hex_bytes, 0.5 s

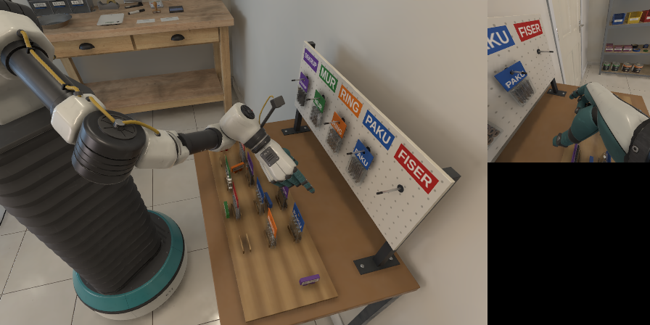R 151 525 467, 66 73 16, 26 -2 -96, 60, tips 15 -4 125, 15 98 126, 6 43 74, -10 40 66, -21 39 59. Base. Camera 716, -1 71 70, 100 1 0

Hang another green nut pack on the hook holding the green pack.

40D43C6598747D3753608800800800800800800800800800800800800800800800800800800
